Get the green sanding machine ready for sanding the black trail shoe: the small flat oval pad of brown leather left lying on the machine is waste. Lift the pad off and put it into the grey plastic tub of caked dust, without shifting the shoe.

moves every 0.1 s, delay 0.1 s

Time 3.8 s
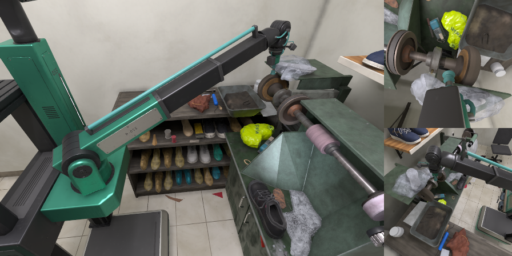C539 R599591465512599498443508582040e573551455

hold
R496500496501498499500
R490501489504495496500
R485503481505491494500
R482506475505487492500
R483509472504485491500
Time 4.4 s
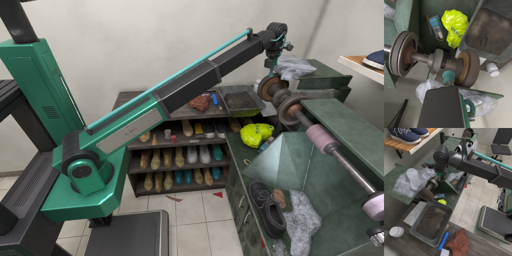C539 R595592460518598504436508577040e567553448

R485512470503484490500
R489514469500484490500
R491517468498484490500
R494520468497484491500
R496523467496484492500
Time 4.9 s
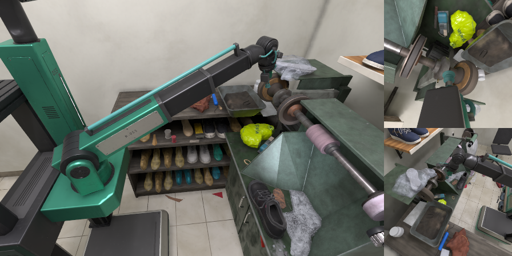C539 R588599443532594513419520555040e552561429

R498525468494484492500
R500527467493484493500
R502529466493484494500
R504531466492484494500
R505533467491484495500
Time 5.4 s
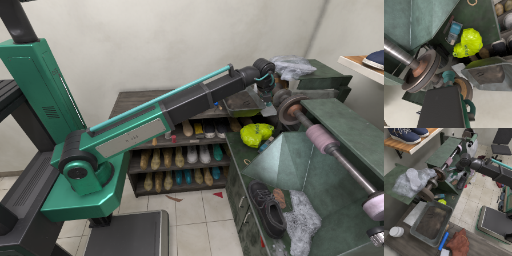C539 R588614426540591514410535527040e546575413

R505534468491485496500
R507535467491485497500
R508536467491484498500
R509537467490484498500
R510537467490484498500
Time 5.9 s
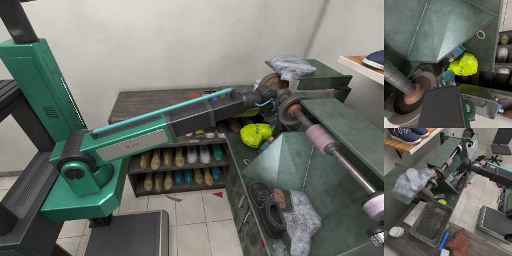C539 R592632409542590511410543494040e547591399

R510536469490484499500
R510538469490484500500
R511538469490484500500
R511538468491484501500
R512538469491484502500
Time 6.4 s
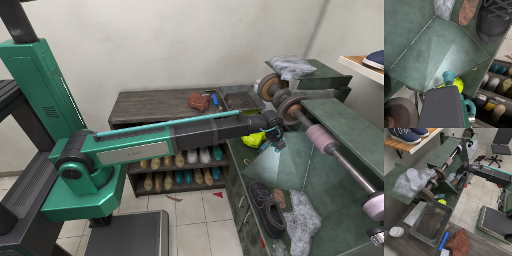C539 R597652392541591507417540461040e552608386

R512538470491484502500
R511538471491484503500
R511539472491484504500
R511540473491484505500
R510542474492484506500
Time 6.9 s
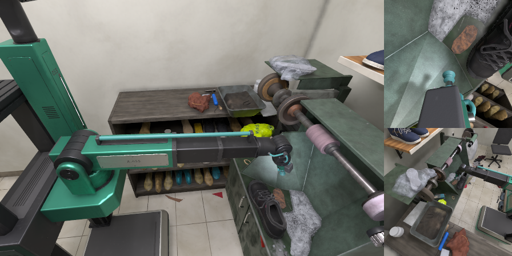C539 R603673376534594503431527433040e561625374

R508541478494486507500
R507539483495488507500
R505532491497491507500
R502526495498494506500
R500516498499497504500
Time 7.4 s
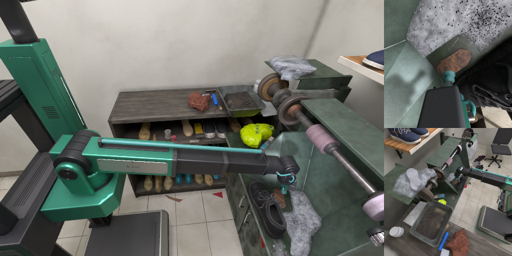C539 R607693367522598501446513417040e571641366

R500507499
hold
R500499500
hold
hold
R500509502500500501460
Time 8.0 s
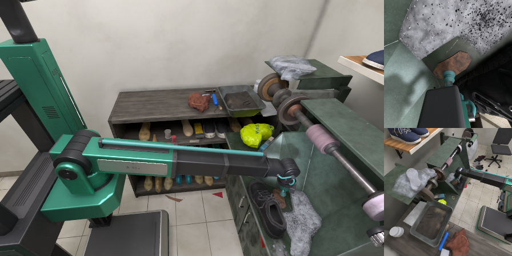C539 R607695367519598501447511416040e573645366

R500518503
R500521502500499501500
R500520501500499502500
R500516500
R500510500
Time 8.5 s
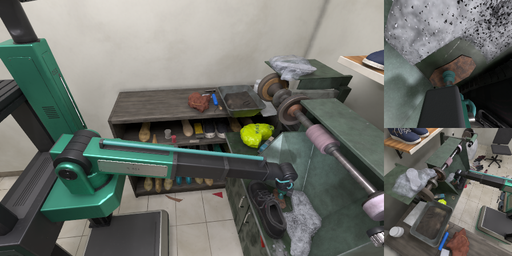C539 R607704368517599501447510416000e574651367

R499505500
hold
hold
R500492500500500497500
R500478500500501495500
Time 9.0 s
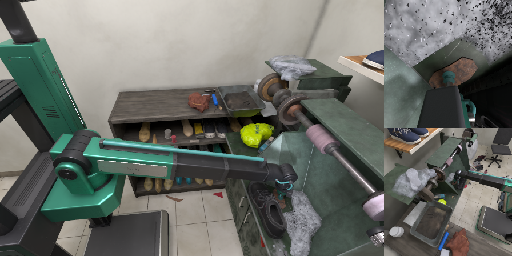C539 R607705368516599501447509416000e575653367

R499462501500501492500
R498452502500500490500
R497448506501499488500
R496449510501499488500
R495456514500498491500
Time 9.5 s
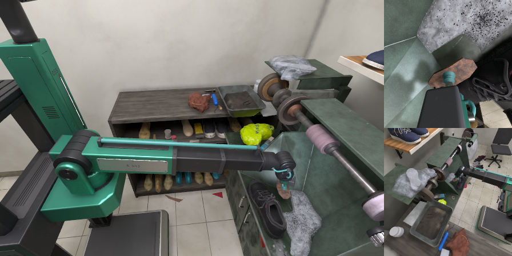C539 R606683370533594502450519416000e566637368

R495465515500498494500
R497481510501498497500
hold
R500500500500500500500
hold
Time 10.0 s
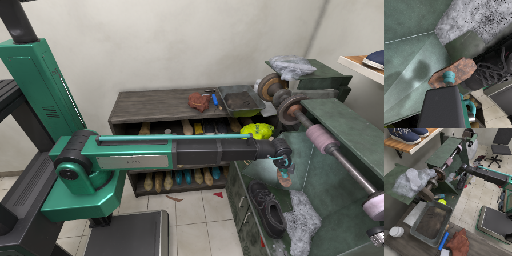C539 R604671375540591503454523415000e560626371

hold
R492491512501499499500
R485482525501497499500
R479475535501496499500
R478473540501496499500
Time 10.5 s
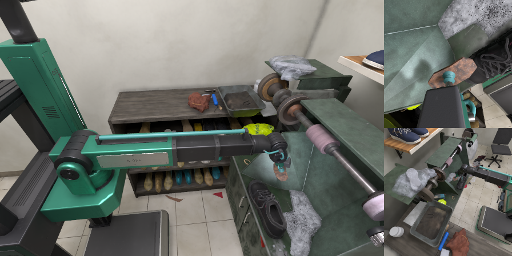C539 R600666381541591505456524414000e556623375

R478473543502496500500
R479474544502496500500
R481476545502496500500
R482476547502496499500
R484478547502496500500
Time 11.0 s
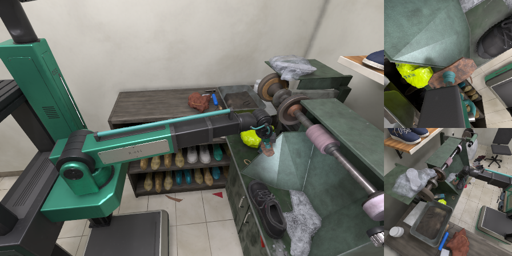C539 R589652405541591510462527411000e545611392

R485480550502496500500
R488483551502496500500
R490484551502496500500
R491485553502496501500
R492488553502497501500
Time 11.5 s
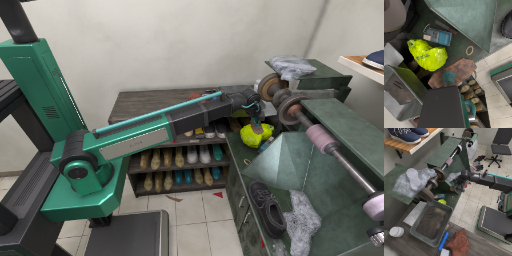C539 R582642431540590516469530410000e539602412

R493489554502497501500
R494490553502497502500
R495491553502497502500
R496493554501497502500
R496494555501497503500
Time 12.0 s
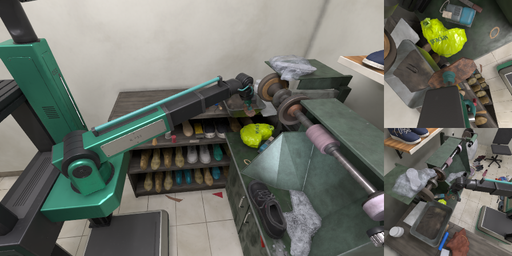C539 R578637460537591520473532409000e539597435

R496495556502498503500
R496496554502498503500
R495498554502498503500
R495502555501498503500
R494506555501498503500
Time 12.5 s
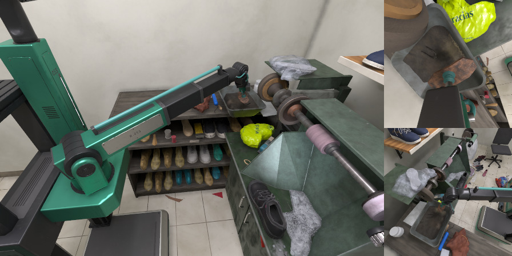C539 R576635489531592524474532409000e541594460

R493509554
R492511549501499501500
R493512541
R494511529
R497507515500500501500
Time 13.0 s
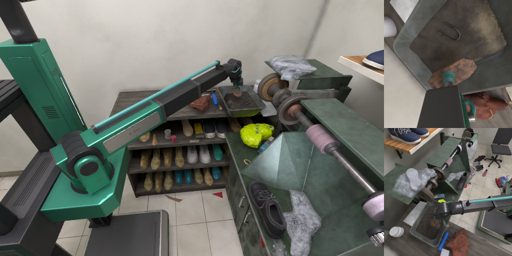C539 R572640514528593525475532409000e540598484

R498502506
hold
R500499499
hold
hold
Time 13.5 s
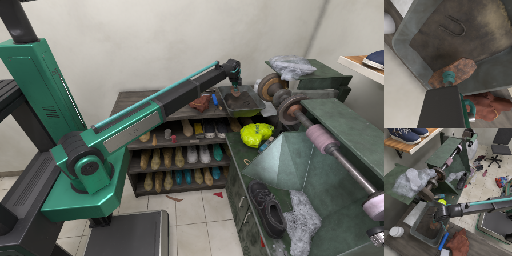C539 R571641517528593525475532409000e540599488

R503511502498500503500
R505523505495500506500
R507532506493500508500
R505534505492500508500
R503529503493500507500
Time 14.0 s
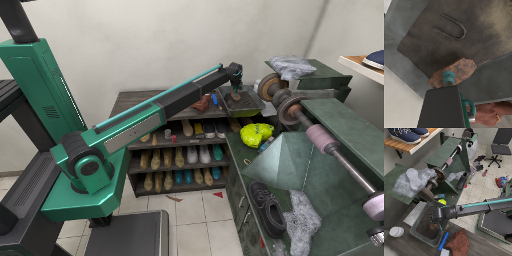C539 R573651519519596518473523407000e545605492

R501523502495500506500
R500515500
R500509499499500501500
R500507499
hold
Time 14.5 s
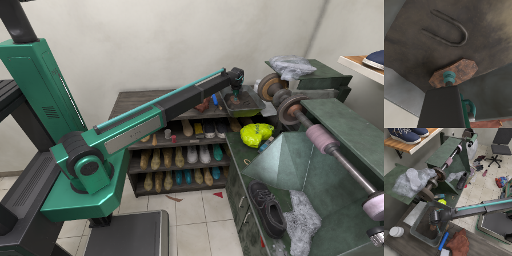C539 R574660519512599511471515405000e550613497

hold
hold
R500503500501500499530
hold
hold
hold
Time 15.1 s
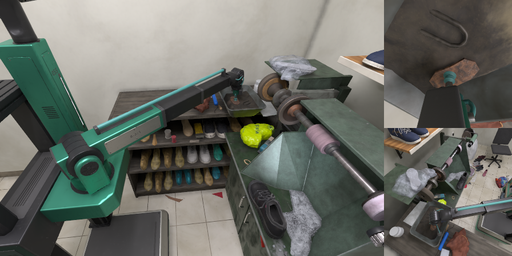C539 R574660519512599512471515405000e550614497

hold
R500500499
R500494499501500499500
R499483499502500497500
R497469498505500495500
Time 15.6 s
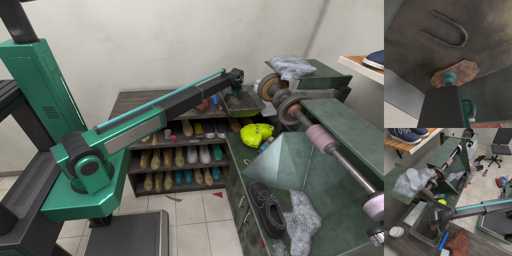C539 R574660519513598512471516405040e549613496

R494457495507500493500
R490453490507500492500
R486452487508500491500
R483458485507500492500
R483465484506501493500
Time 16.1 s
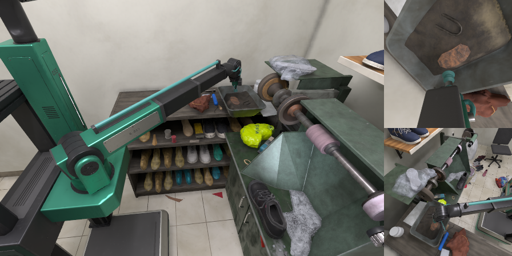C539 R570639516525594523474530408040e539597488

R487478488504501495500
R494490494502500498500
hold
R501500500
hold
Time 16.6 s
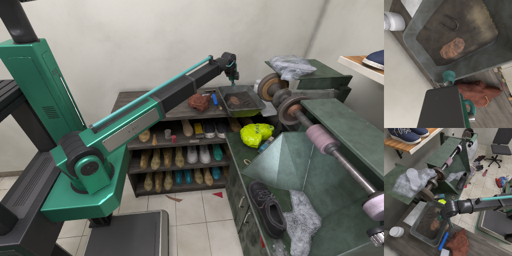C539 R565628511532590529476537410040e531589480

hold
hold
hold
hold
hold
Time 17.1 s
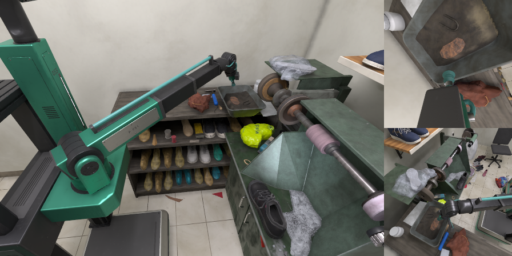C539 R565629511532590529476537410040e531589480

hold
hold
hold
hold
hold
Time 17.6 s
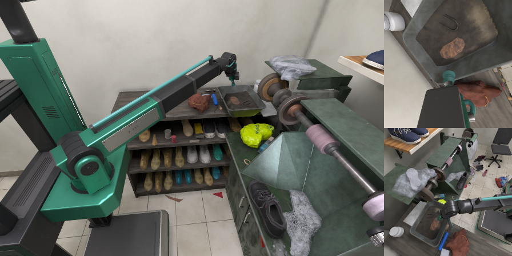C539 R565629511532590529476537410040e531589480

done
